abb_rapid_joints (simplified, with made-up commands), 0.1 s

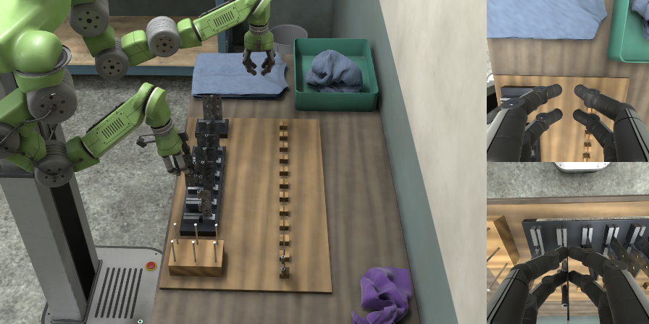R joints -21 -61 86 98 47 -139 -18, 364 -112 173, 27 0 -96, 0 100 0, 0, tips 18 -5 146, 18 8 146, -18 7 147, -18 -8 146. L joints 14 13 83 16 119 145 -73, 565 333 218, 0 7 -100, 100 0 0, 15, tips 19 15 147, 18 -15 147, -18 -15 147, -18 15 146. Torso joints 751. Base. Camera 611 -1375 1369, -4 73 -68, 100 5 -2
T_ROB_R: MoveAbsJ [-21.2,-61.4,86.5,97.9,47.5,-138.8,-18.4], v10, fine, tool0;
T_ROB_R: g_MoveTo 0.0;
T_ROB_R: Set_thumb [18.5,-5.3,146.3];
T_ROB_R: Set_index [18.4,7.6,146.0];
T_ROB_R: Set_middle [-18.4,6.6,146.6];
T_ROB_R: Set_ring [-18.4,-7.8,146.2];
T_ROB_L: MoveAbsJ [13.7,13.2,82.7,16.5,118.6,144.7,-72.5], v10, fine, tool0;
T_ROB_L: g_MoveTo 14.8;
T_ROB_L: Set_thumb [18.6,15.3,146.8];
T_ROB_L: Set_index [18.4,-15.5,146.9];
T_ROB_L: Set_middle [-18.4,-14.6,146.5];
T_ROB_L: Set_ring [-18.4,15.2,146.3];
Set_torso [750.9];
Set_base [0.0,0.0,0.0];

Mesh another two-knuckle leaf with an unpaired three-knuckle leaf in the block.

T_ROB_R: MoveAbsJ [-19.4,-59.1,79.4,99.4,44.3,-133.3,-23.5], v300, fine, tool0;
T_ROB_R: Set_thumb [18.4,-3.0,145.2];
T_ROB_R: Set_index [18.4,3.0,144.3];
T_ROB_R: Set_middle [-18.4,2.1,144.5];
T_ROB_R: Set_ring [-18.4,-3.2,144.2];
T_ROB_L: MoveAbsJ [13.7,13.2,82.7,16.6,118.6,144.6,-72.5], v10, fine, tool0;
T_ROB_L: Set_thumb [18.6,15.6,146.8];
T_ROB_L: Set_index [18.4,-15.4,147.0];
T_ROB_L: Set_middle [-18.4,-14.9,147.2];
T_ROB_L: Set_ring [-18.4,15.3,146.3];
